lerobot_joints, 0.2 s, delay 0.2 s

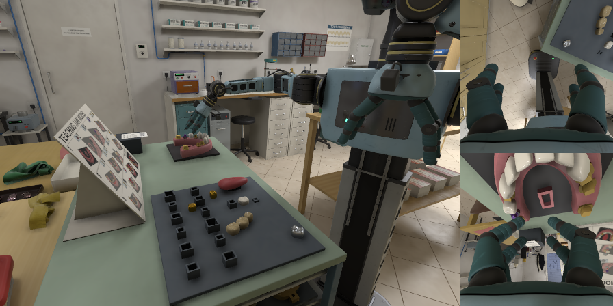R joints 90 135 -95 104 -96 49 97, 248 -711 115, 48 -36 -80, 60 80 0, 34, tips 19 -25 131, 19 25 132, -19 25 131, -19 -25 131. L joints 98 34 -66 106 -74 115 -13, 398 106 280, 0 0 -100, 0 -100 0, 112, tips 19 66 131, 19 -66 131, -19 -66 131, -19 66 131. Torso joints 711. Base. Camera 868 197 418, -64 -67 -37, -72 69 0
{"right_j1.pos": 90.5, "right_j2.pos": 134.9, "right_j3.pos": -94.6, "right_j4.pos": 103.7, "right_j5.pos": -95.6, "right_j6.pos": 49.5, "right_j7.pos": 97.0, "right_grip.pos": 30, "right_thumb_x.pos": 18.7, "right_thumb_y.pos": -25.1, "right_thumb_z.pos": 130.7, "right_index_x.pos": 18.6, "right_index_y.pos": 25.1, "right_index_z.pos": 131.5, "right_middle_x.pos": -18.6, "right_middle_y.pos": 24.9, "right_middle_z.pos": 131.2, "right_ring_x.pos": -18.6, "right_ring_y.pos": -24.7, "right_ring_z.pos": 131.2, "left_j1.pos": 98.3, "left_j2.pos": 33.6, "left_j3.pos": -66.3, "left_j4.pos": 105.6, "left_j5.pos": -74.4, "left_j6.pos": 115.0, "left_j7.pos": -13.1, "left_grip.pos": 100, "left_thumb_x.pos": 18.6, "left_thumb_y.pos": 66.1, "left_thumb_z.pos": 131.0, "left_index_x.pos": 18.6, "left_index_y.pos": -66.1, "left_index_z.pos": 131.0, "left_middle_x.pos": -18.6, "left_middle_y.pos": -66.1, "left_middle_z.pos": 131.0, "left_ring_x.pos": -18.6, "left_ring_y.pos": 66.2, "left_ring_z.pos": 131.0, "t1.pos": 710.9, "forward.pos": 0.0, "left.pos": 0.0, "turn_left.pos": 0.0}

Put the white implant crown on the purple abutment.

{"right_j1.pos": 95.3, "right_j2.pos": 133.0, "right_j3.pos": -94.7, "right_j4.pos": 109.1, "right_j5.pos": -76.5, "right_j6.pos": 62.4, "right_j7.pos": 56.8, "right_grip.pos": 31, "right_thumb_x.pos": 18.7, "right_thumb_y.pos": -25.8, "right_thumb_z.pos": 130.9, "right_index_x.pos": 18.6, "right_index_y.pos": 25.1, "right_index_z.pos": 131.6, "right_middle_x.pos": -18.6, "right_middle_y.pos": 24.6, "right_middle_z.pos": 130.9, "right_ring_x.pos": -18.6, "right_ring_y.pos": -24.0, "right_ring_z.pos": 130.9, "left_j1.pos": 98.2, "left_j2.pos": 33.5, "left_j3.pos": -66.3, "left_j4.pos": 105.6, "left_j5.pos": -74.6, "left_j6.pos": 114.9, "left_j7.pos": -13.1, "left_grip.pos": 100, "left_thumb_x.pos": 18.6, "left_thumb_y.pos": 66.1, "left_thumb_z.pos": 131.0, "left_index_x.pos": 18.6, "left_index_y.pos": -66.1, "left_index_z.pos": 131.0, "left_middle_x.pos": -18.6, "left_middle_y.pos": -66.1, "left_middle_z.pos": 131.0, "left_ring_x.pos": -18.6, "left_ring_y.pos": 66.2, "left_ring_z.pos": 131.0, "t1.pos": 711.7, "forward.pos": 0.1, "left.pos": 0.0, "turn_left.pos": 0.0}
